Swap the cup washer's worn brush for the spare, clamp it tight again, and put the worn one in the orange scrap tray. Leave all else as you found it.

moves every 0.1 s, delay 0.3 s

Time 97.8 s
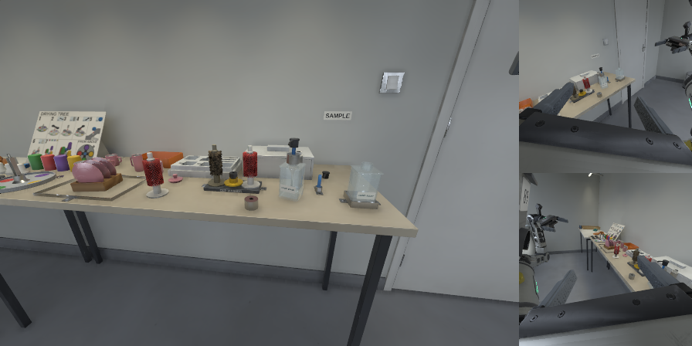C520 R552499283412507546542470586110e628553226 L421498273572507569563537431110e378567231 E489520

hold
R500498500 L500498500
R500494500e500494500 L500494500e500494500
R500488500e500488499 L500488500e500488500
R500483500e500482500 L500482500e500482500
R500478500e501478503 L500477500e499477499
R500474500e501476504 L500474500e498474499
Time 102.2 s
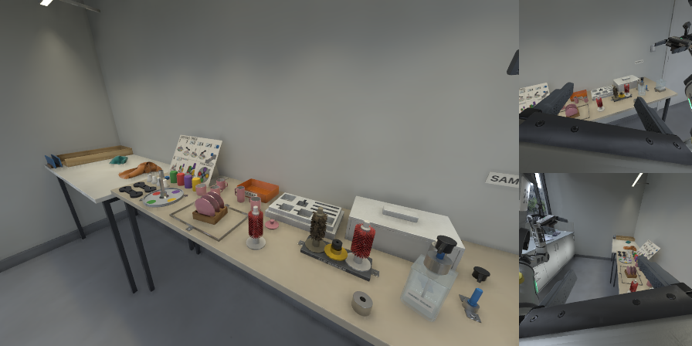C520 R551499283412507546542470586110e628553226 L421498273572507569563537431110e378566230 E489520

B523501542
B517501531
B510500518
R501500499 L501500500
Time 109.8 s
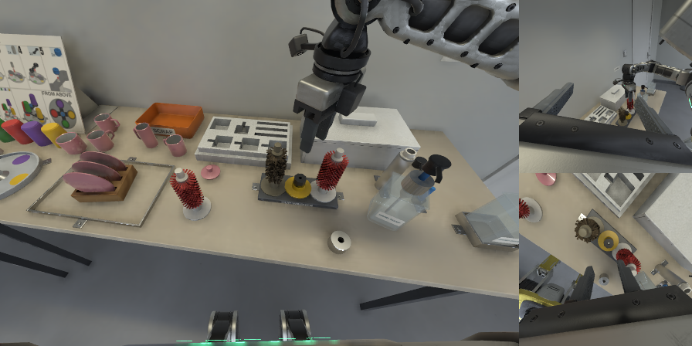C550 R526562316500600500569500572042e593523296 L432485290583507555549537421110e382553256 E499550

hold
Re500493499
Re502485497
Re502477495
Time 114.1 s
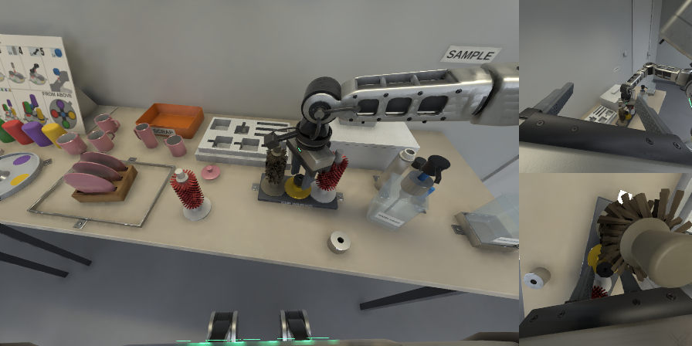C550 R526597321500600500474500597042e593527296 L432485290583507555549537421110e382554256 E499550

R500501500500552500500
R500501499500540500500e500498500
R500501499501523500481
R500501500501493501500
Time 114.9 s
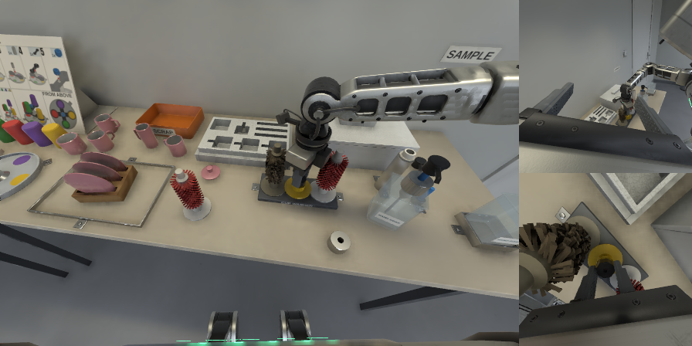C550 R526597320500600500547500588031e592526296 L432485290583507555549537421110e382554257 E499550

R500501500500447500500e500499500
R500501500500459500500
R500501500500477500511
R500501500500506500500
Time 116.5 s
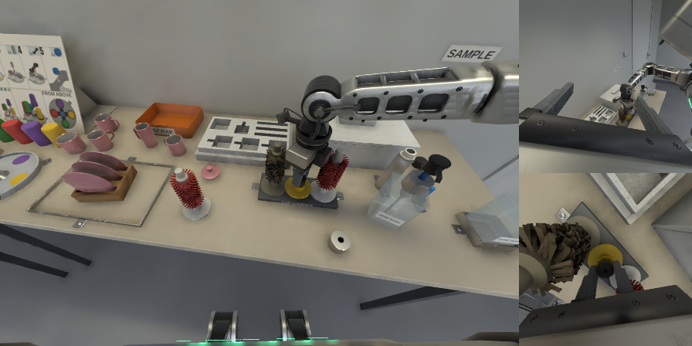C550 R526596320500600500548500588029e593526296 L432485290583507555549537421110e382553256 E499550

R500501500500447500490
R500501500500459500500
R500501500500477500513
R500501500500506500500
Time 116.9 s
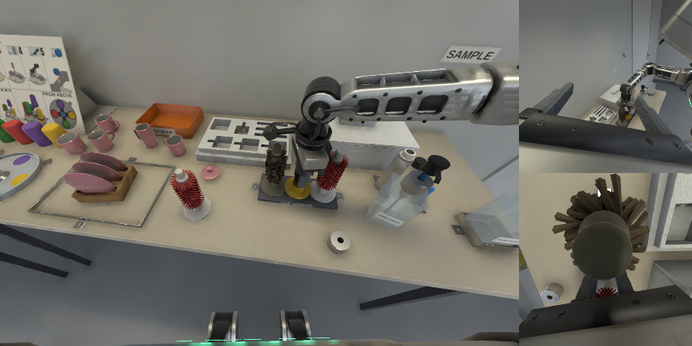C550 R526597320500600500465500594029e593526296 L432485290583507555549537421110e382554256 E499550

R500501500500532500500e500498500
R500501500500549500500
R500501500500555501500
R500501500500555501500
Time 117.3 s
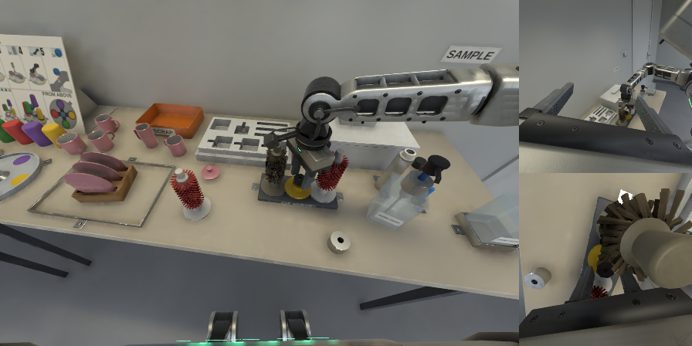C550 R527597320500600500475500597042e593526296 L432485290583507555549537421110e382554256 E499550

R500501500500551501500e499497500
R500501500500539500500
R500501499500523500481
R500501500501494500500
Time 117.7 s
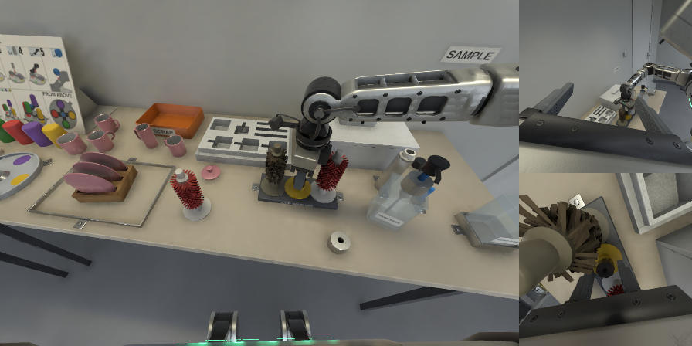C550 R526596321500600500550500587042e593526296 L432485290583507555549537421110e382553256 E499550

R500501500501467501500
R500501500501450501500
R500501500500444500500
R500501500500443500500
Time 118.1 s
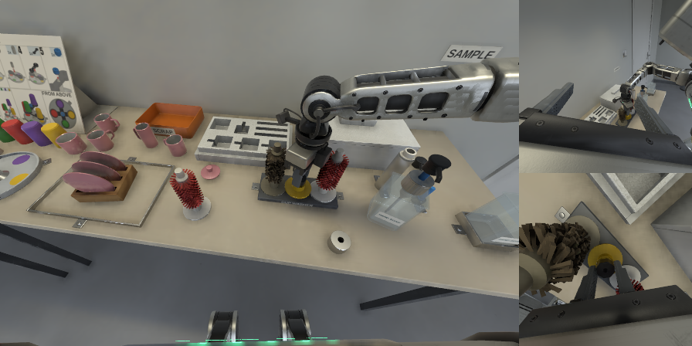C550 R527596320500600500548500588031e592525296 L432485290583507555549537421110e382553256 E499550

R500501500500447500490
R500501500500460500500
R500501500500475500511
R500498500500494500500
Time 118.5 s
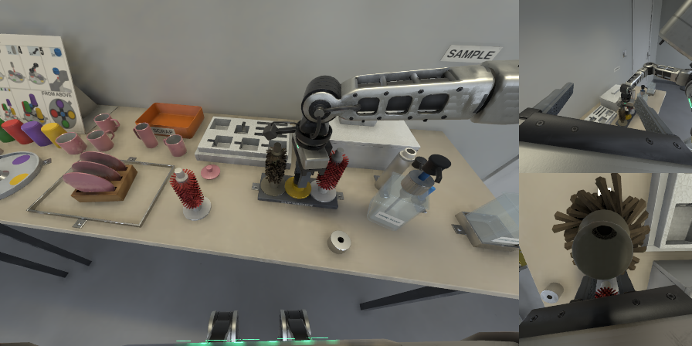C550 R527596320500600500472500596031e593526296 L432485290583507555549537421110e382553256 E499550

R500496500500512500500e499493500
R499495500500532500500e500495500
R499497500500548500500e500498500
R500500500500556500500
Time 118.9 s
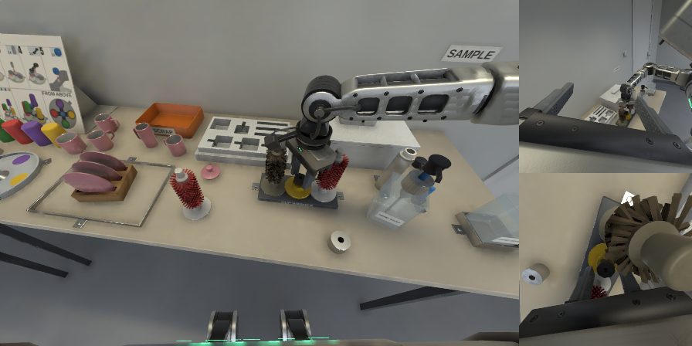C550 R527595320500600500461500592042e593525296 L432485290583507555549537421110e382553256 E499550

R500500501500557500500
R500500500500557500500
R500500500500555500500e500499500
R500500500501544500500
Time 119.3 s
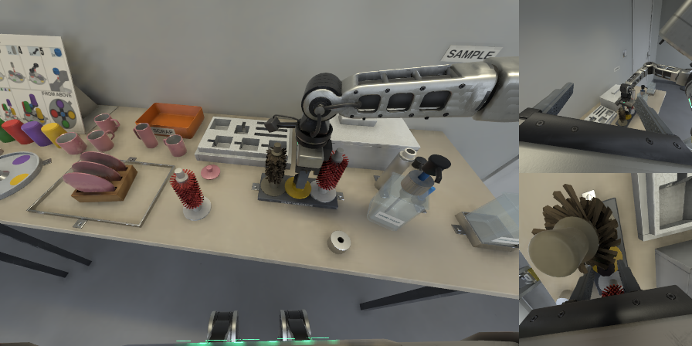C550 R526595320500600500534500594042e593525296 L432485290583507555549537421110e382553256 E499550

R500500500501526500481
R500500500500492500500
R500500500500461500500
R500500500500446500500e499497500
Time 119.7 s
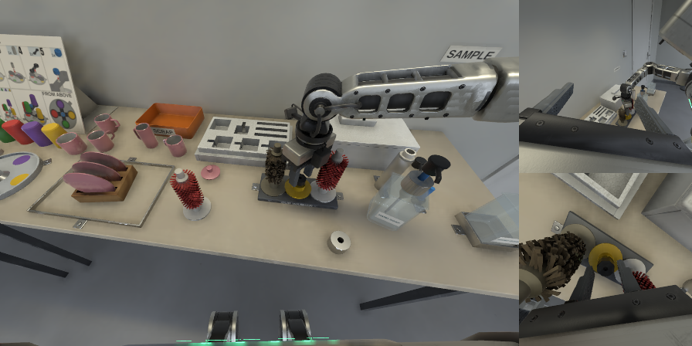C550 R527595320500600500582500557031e593525296 L432485290583507555549537421110e382553256 E499550

R500500500500443500500
R500500500500442500500
R500500500500442500490
R499500500500443500500
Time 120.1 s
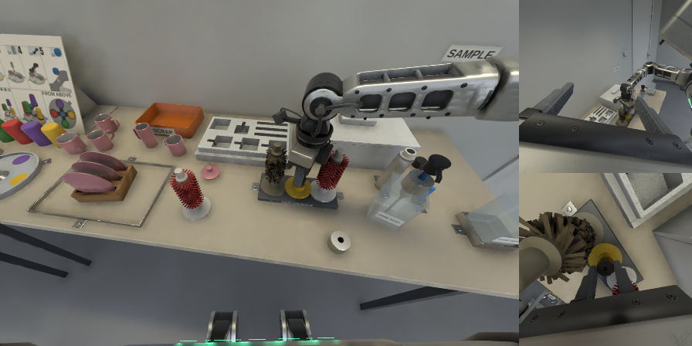C550 R527594320500600500530500595030e593524296 L432485290583507555549537421110e382553256 E499550

R499500499500445500500
R499500499500456500500
R500500499500470500500e500498500
R500500499500484500500
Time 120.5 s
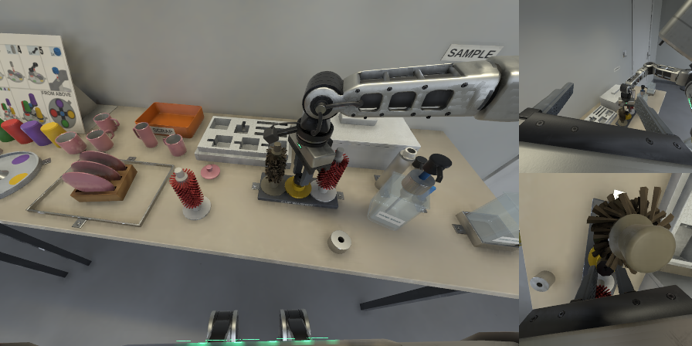C550 R526594320500600500450500587030e593525296 L432485290583507555549537421110e382553256 E499550

hold
hold
R500500499500524500512
R500500499500547500500
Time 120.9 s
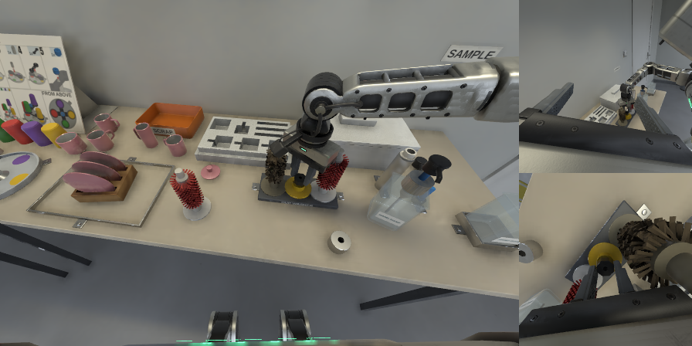C550 R527595320500600500428500569030e593525296 L432485290583507555549537421110e382553256 E499550

R500500499500557500500
R500500500500557500500e500498500
R500500501500557500500
R499500501500558500500
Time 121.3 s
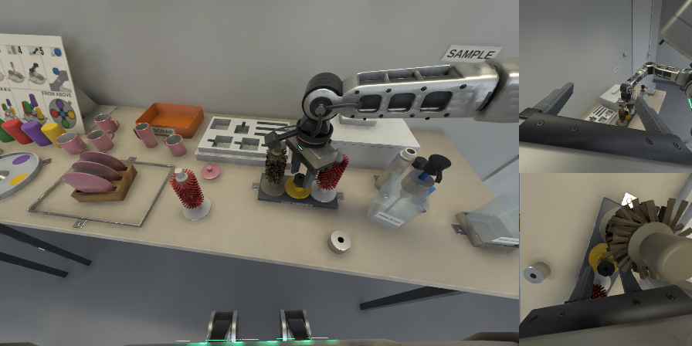C550 R527595320500600500483500599042e593525296 L432485290583507555549537421110e382553256 E499550

R500500500500558500500
R500500500500555500500e500498500
R500500500500543500500
R500500500500526500481
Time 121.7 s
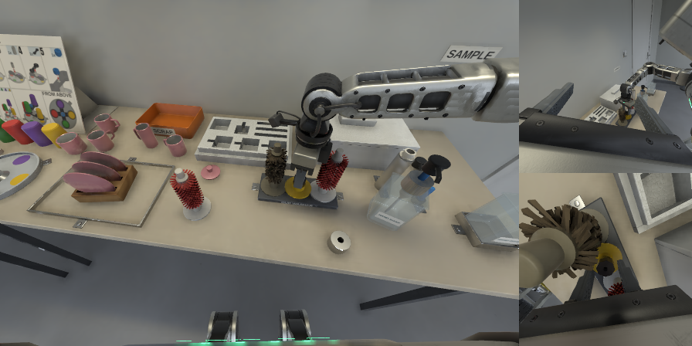C550 R526595320500600500554500584042e593525296 L432485290583507555549537421110e382553256 E499550

R500500500500492500500
R500500500500461500500
R500500500500446500500
R500500500500443500500e499497500
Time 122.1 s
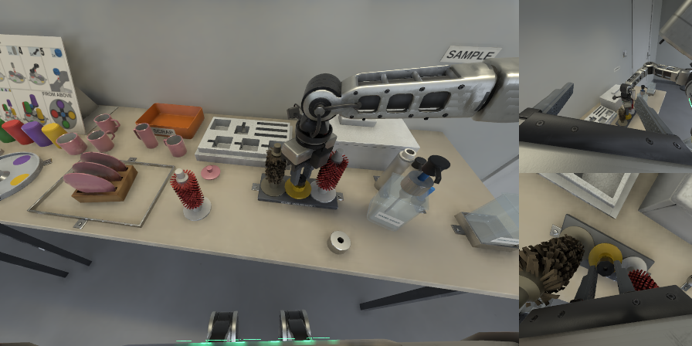C550 R526595320500600500578500562031e593525296 L432485290583507555549537421110e382554256 E499550

R500500500500442500490
R500500500500442500500
R500500499500443500500
R500500499500445500500
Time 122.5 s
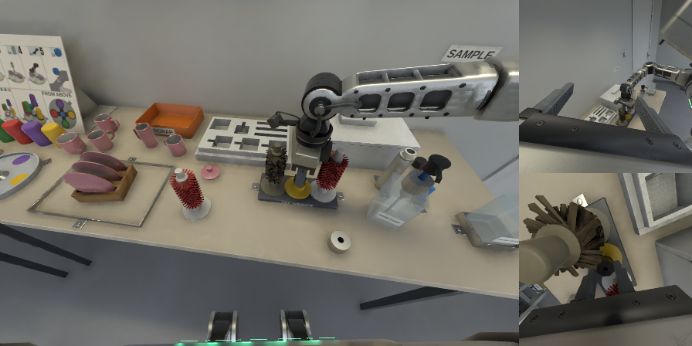C550 R526594320500600500509500600031e593524296 L432485290583507555549537421110e382553256 E499550

R500500499500456500500
R500500499500474500511
R500500499500508500500e500497500
R500500500500539500500
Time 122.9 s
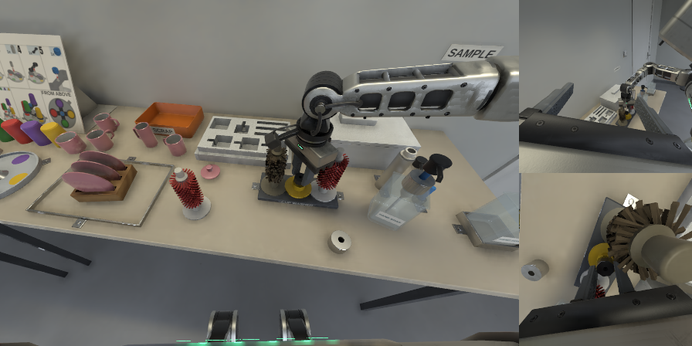C550 R526594320500600500438500578031e593525296 L432485290583507555549537421110e382553256 E499550

R500500501500554500500
R500501500500557500500
R500500500500557500500
R500500500500557500500e500498500
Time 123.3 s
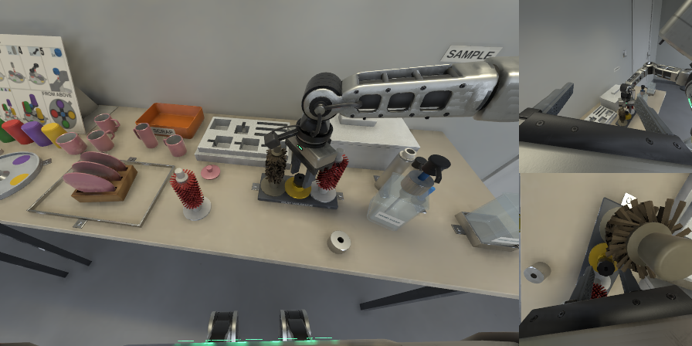C550 R526595320500600500473501596042e593525296 L432485290583507555549537421110e382553256 E499550

R500500500500558500500
R499500500501555500500
R500500500500544500500
R500500500500526500481
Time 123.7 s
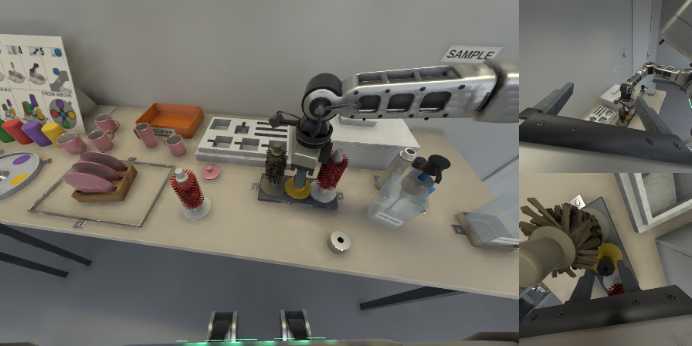C550 R526595320500600500554500584042e593525296 L432485290583507555549537421110e382554256 E499550

R500500500500492500500e499496500
R500500500500461500500
R500500500500446500500
R500500500500443500500
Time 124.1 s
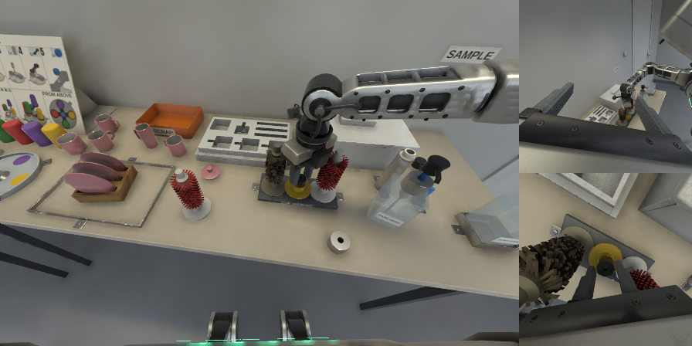C550 R526595320500600500578500562031e593525296 L432485290583507555549537421110e382553256 E499550

R500500500500442500500
R500500500500442500500
R500500500500443500500e500498500
R500500499500445500500
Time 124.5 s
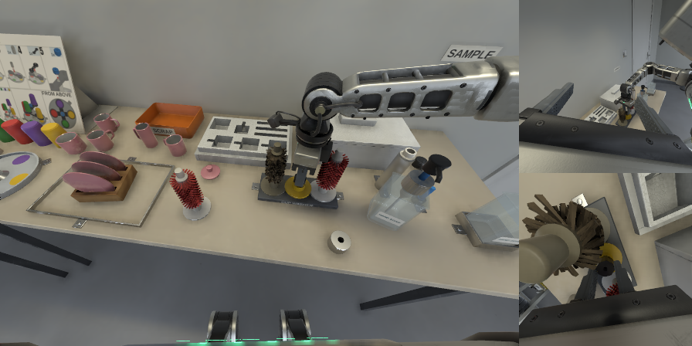C550 R527595320500600500509500600031e593525296 L432485290583507555549537421110e382553256 E499550

R500500499500456500500
R500500499500474500511
R500500499500507500500
R500500500500539500500
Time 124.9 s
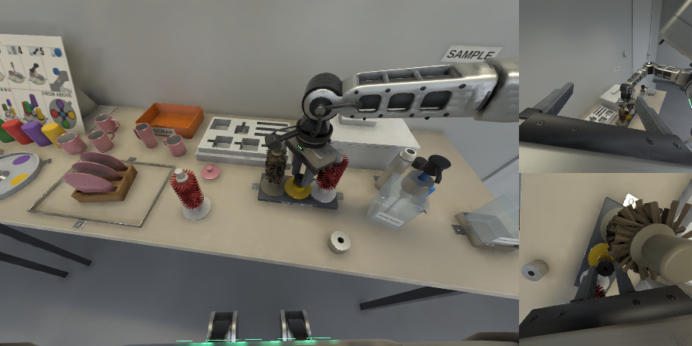C550 R527595320500600500438500579031e593525296 L432485290583507555549537421110e382553256 E499550

R500500501500554500500
R500500501500557500500e500498500
R500500500500558500500
R499500500500558500500
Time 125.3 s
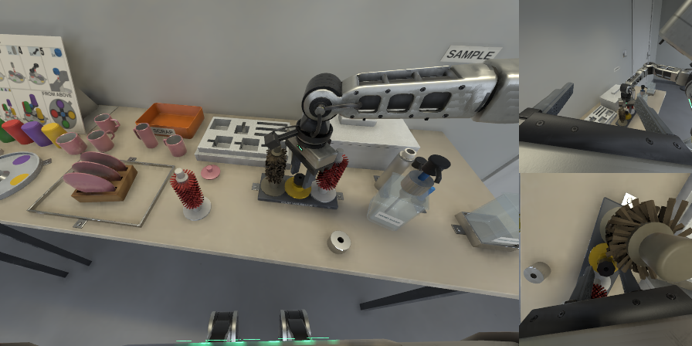C550 R526595320500600500473500596042e593526296 L432485290583507555549537421110e382553256 E499550

R499500500500557500500
R500500500500555500500e499496500
R500500500500544500500
R500499500500526500481
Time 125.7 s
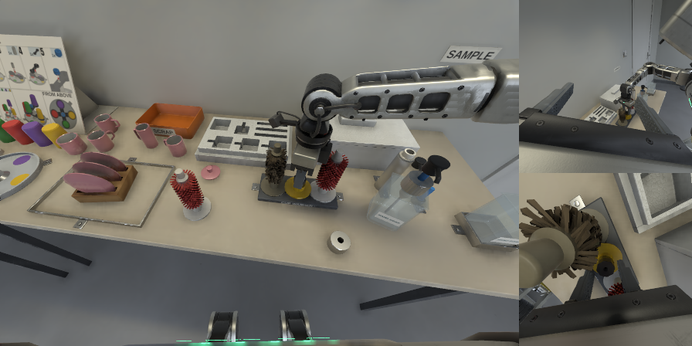C550 R526595320500600500553500585042e593526296 L432485290583507555549537421110e382554256 E499550

R500500499500492500500
R500500499500461500500
R500500499500445500500
R500500499500442500500
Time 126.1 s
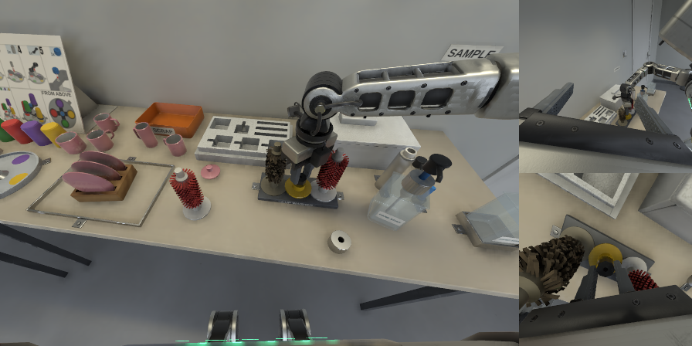C550 R526595320500600500579500562031e593524296 L432485290583507555549537421110e382553256 E499550

R500500499500442500490
R500500499501443500500e500499500
R500500500501443500500
R500500500501445500500
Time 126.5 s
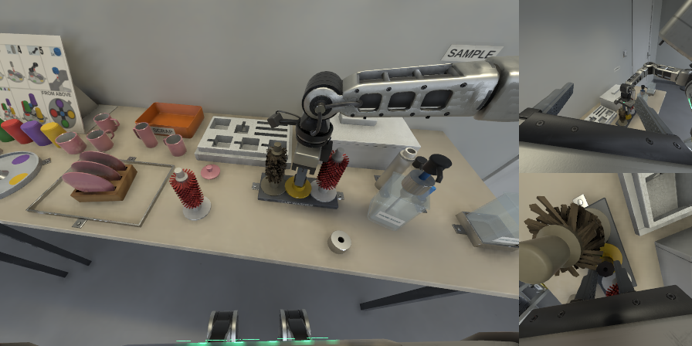C550 R526595320500600500509500600030e593525296 L432485290583507555549537421110e382553256 E499550

R500500500500456500500
R500500500500474500511
R500500500500507500500
R500501500500539500500e499496500
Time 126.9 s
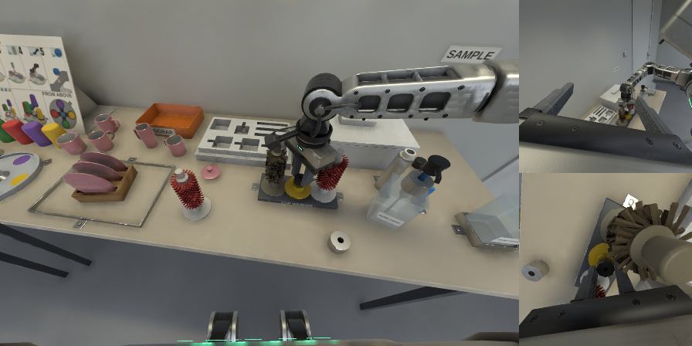C550 R526595320500600500438500579030e593526296 L432485290583507555549537421110e382553256 E499550

R501501500500555500500
R500499500500557500500
R500499500500557500500
R500500500500557500500
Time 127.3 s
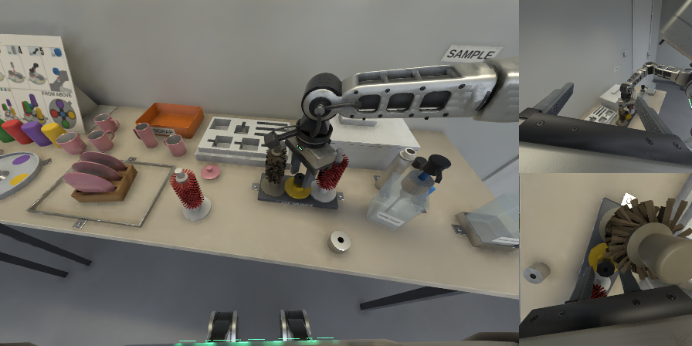C550 R526595320500600500473500596041e593524296 L432485290583507555549537421110e382553256 E499550

R500501500500557500500
R500500500500555500500
R500500500500544500500e500497500
R500500500500526500482
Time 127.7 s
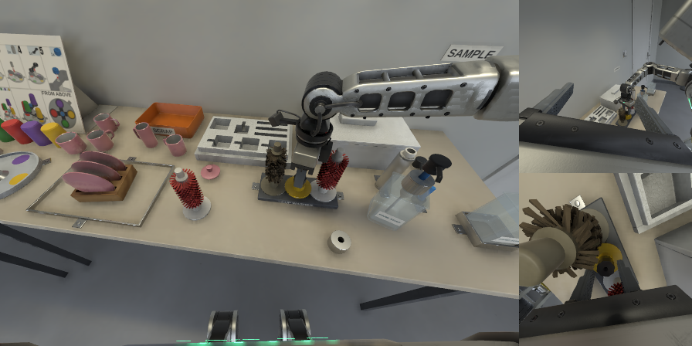C550 R526595320500600500553500585041e593525296 L432485290583507555549537421110e382553256 E499550

R500500500500492500500
R500500500500461500500
R500500500500446500500
R500500500500443500500
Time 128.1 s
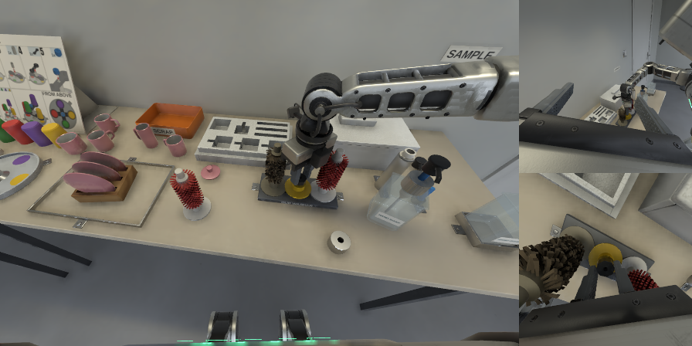C550 R526595320500600500578500562030e593525296 L432485290583507555549537421110e382553256 E499550

R500500500500443500490e500499500
R500501500500443500500
R500501500500442500500
R500501500500444500500
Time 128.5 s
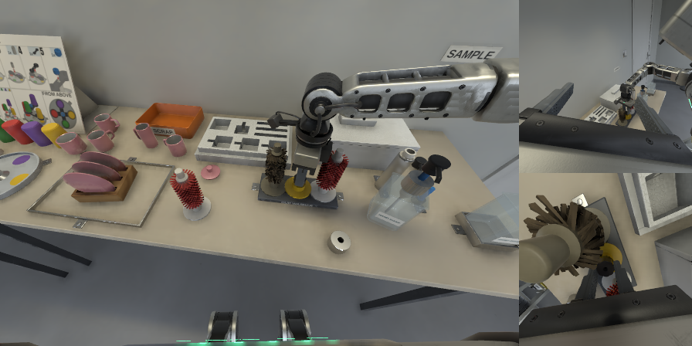C550 R526595320500600500509500600029e593525296 L432485290583507555549537421110e382553256 E499550

R500501499500456500500
R500501499500470500500
R500501499500485500500
R500501499500495500500
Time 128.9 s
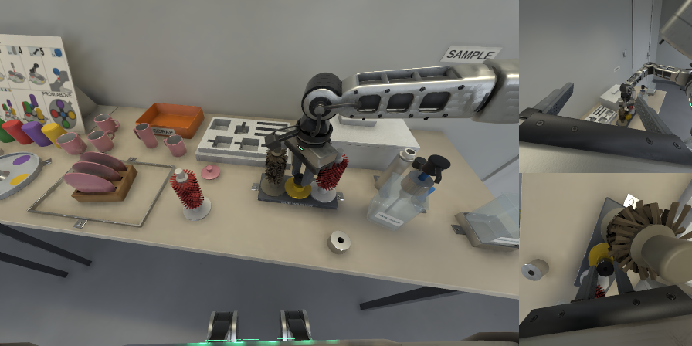C550 R526595320500600500438500578029e593526296 L432485290583507555549537421110e382553256 E499550

hold
hold
R500501499500523501512e499497500
R500501499500546501500
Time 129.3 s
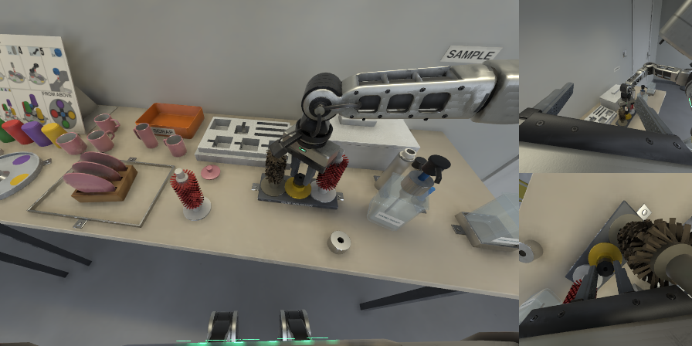C550 R526595320500600500428500569029e593526296 L432485290583507555549537421110e382553256 E499550

R500500501500557500500
R500499501500558500500
R500500500500558500500
R500500500500557500500e500497500
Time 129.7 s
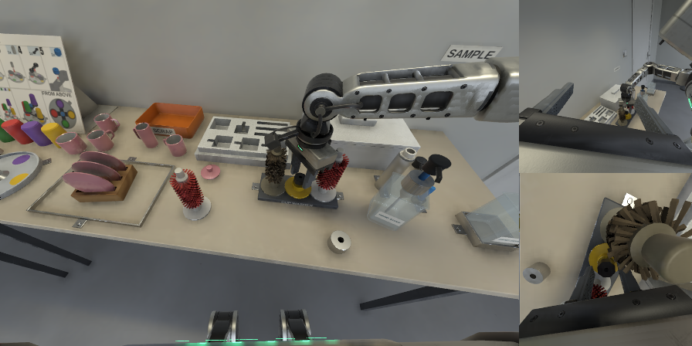C550 R527595320500600500473500596041e593525296 L432485290583507555549537421110e382553256 E499550

R500500500500557500500
R499499501500555500500
R500500500500544500500
R500500500500526500482
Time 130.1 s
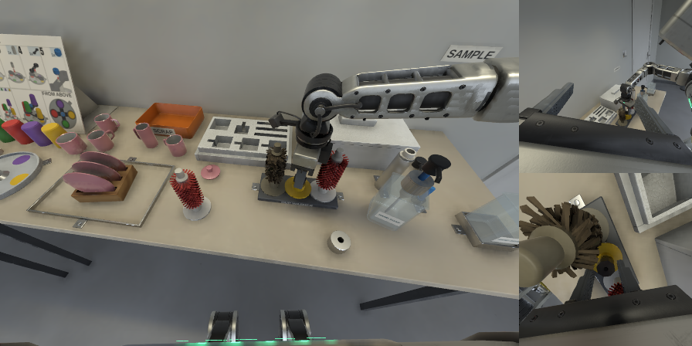C550 R526595320500600500553500585041e593525296 L432485290583507555549537421110e382553256 E499550

R500500500500492500500
R500500500500461500500
R500500500500446500500e500499500
R500500500500443500500
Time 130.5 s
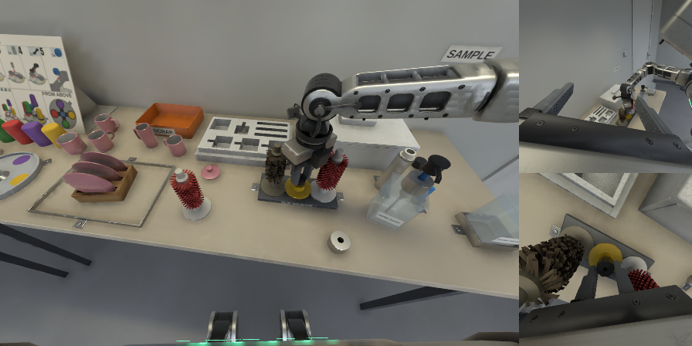C550 R526595320500600500579500562030e593525296 L432485290583507555549537421110e382553256 E499550

R499500500500442500490
R499500500500442500500
R499500500500442500500e500499500
R500500499500445500500
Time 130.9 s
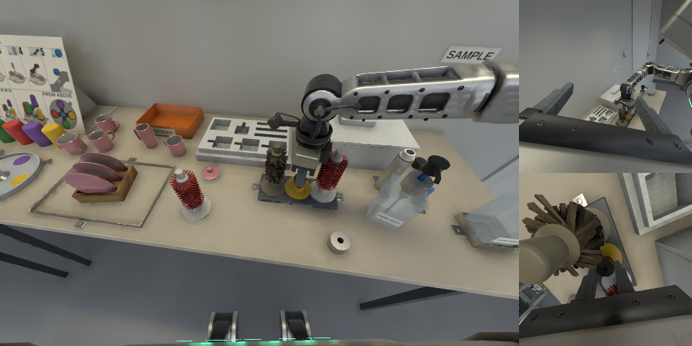C550 R527596320500600500509500600030e593526296 L432486290583507555549537421110e382554256 E499550

R500500499500456500500
R500500500500474500513
R500500500500508500500
R500500500500539500500e500499500
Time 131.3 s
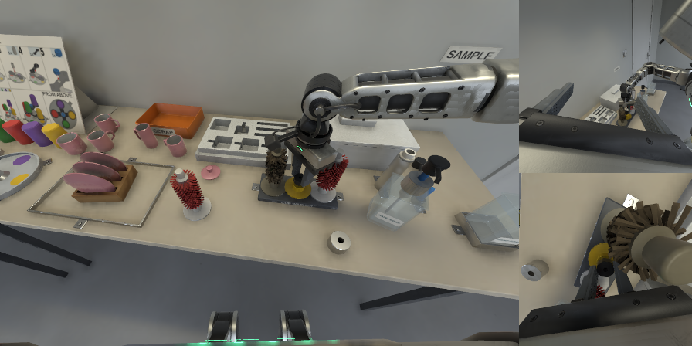C550 R526595320500600500434500575029e593526296 L432485290583507555549537421110e382554256 E499550

R500500500500554500500
R500500500500557500500
R500500500500558500500e500499500
R500500500500558500500
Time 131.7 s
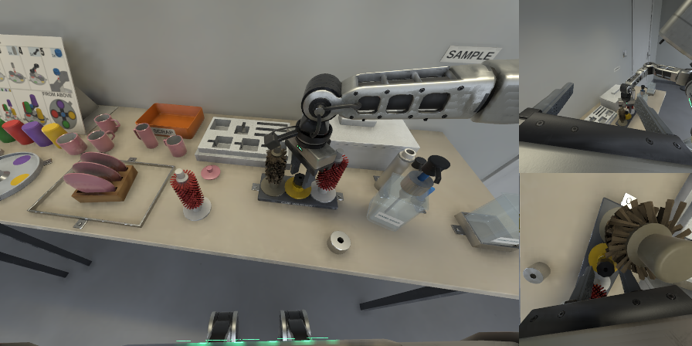C550 R526595320500600500473500596042e593526296 L432485290583507555549537421110e382554256 E499550

R500500500500557501500
R500500500500555501500e501497499
R500500500500544500500
R500500500500526499481
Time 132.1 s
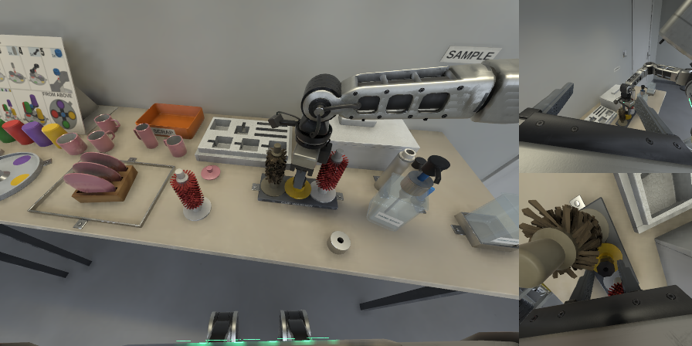C550 R526595320500600500553500585042e593526296 L432486290583507555549537421110e382554256 E499550

R500500500500492500500
R501500500500461500500
R500500500500445500500
R500500500500442500500
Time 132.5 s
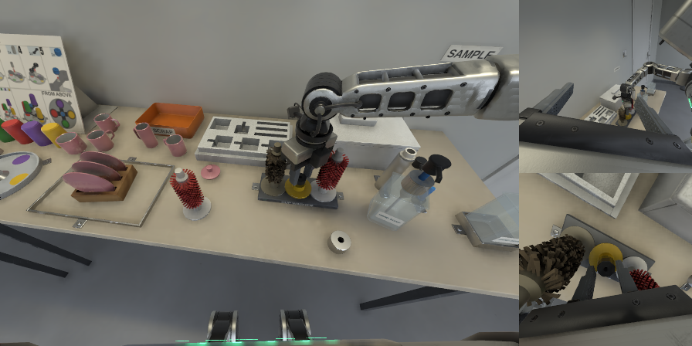C550 R526595320500600500579500562030e593524296 L432485290583507555549537421110e382553256 E499550

R500500500500443500500e500499500
R500500500500443500490
R500501500500443500500
R500501499500445500500
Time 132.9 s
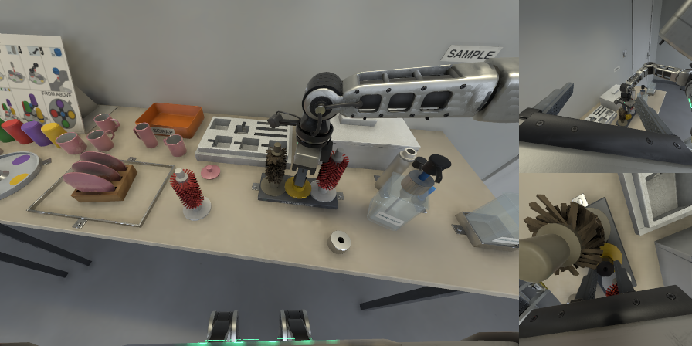C550 R526595320500600500509500600030e593525296 L432485290583507555549537421110e382553256 E499550

R500501499500456500500
R500501499500473500512
R500501499500507500500e500498500
R500500500501539500500
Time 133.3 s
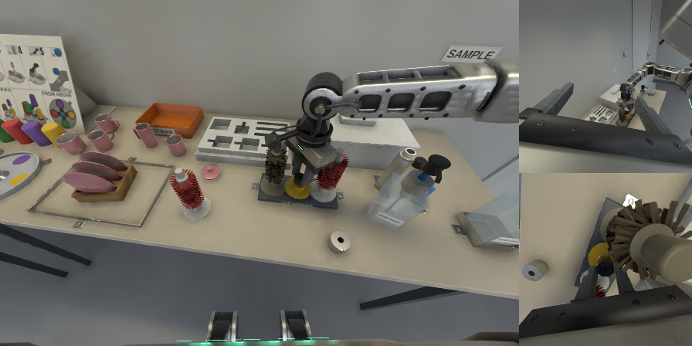C550 R526595320500600500438500579030e593526296 L432485290583507555549537421110e382553256 E499550

R499499501501555500500
R500500500500557500500
R500500500500557501500e499497500
R500500500500558501500
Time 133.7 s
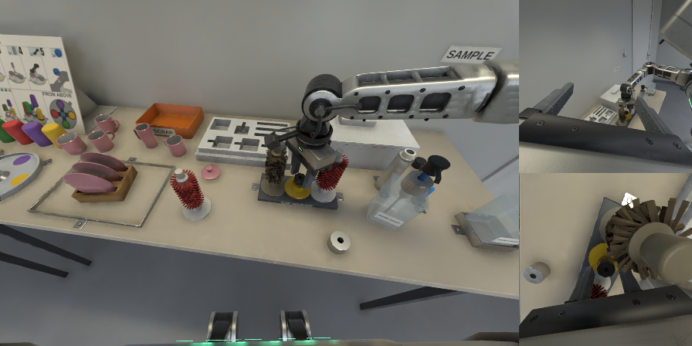C550 R526595320500600500473500596042e593526296 L432485290583507555549537421110e382554256 E499550

R500499500500558500500
R500500500499555500500
R500501500500543500500
R500500500500526500481
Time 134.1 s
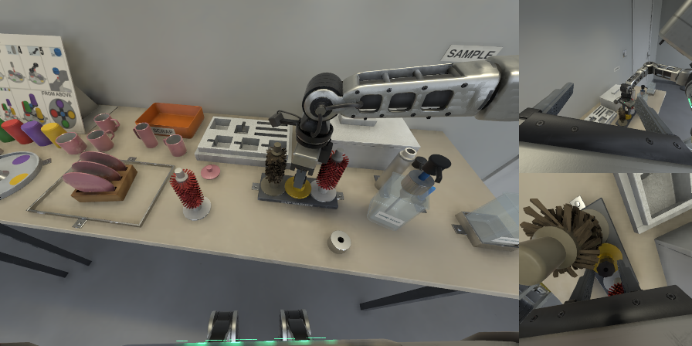C550 R526595320500600500554500584042e593525296 L432485290583507555549537421110e382553256 E499550

R500500500500492500500
R500500500500461500500e500499500
R500500500500446500500
R499500500500443500500
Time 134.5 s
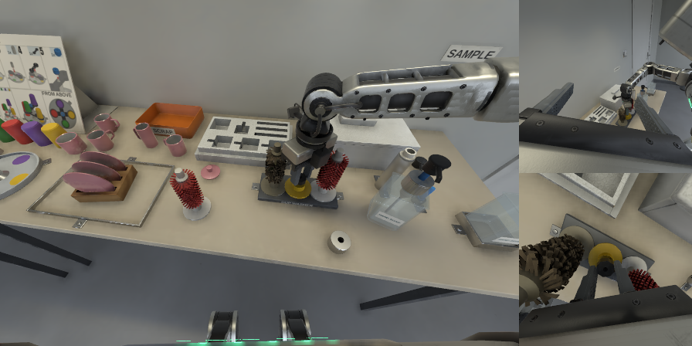C550 R526595320500600500573500568031e593525296 L432485290583507555549537421110e382553256 E499550

R499500500500442500490
R499500500500442500500e500499500
R499500500500443500500
R499500499500445500500
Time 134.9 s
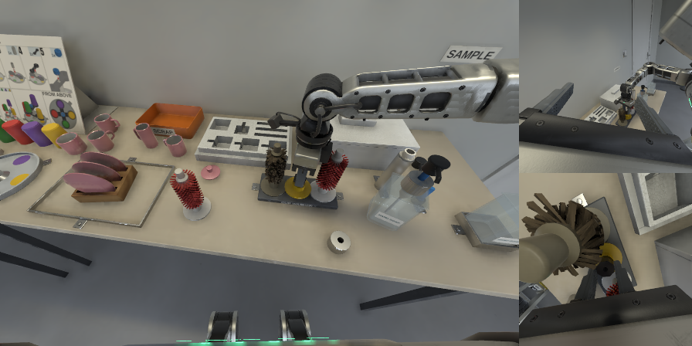C550 R527595320500600500509500600031e593526296 L432485290583507555549537421110e382553256 E499550

R499500499500456500500
R499500499500473500511
R499500499500507500500
R500500500500539500500e500498500
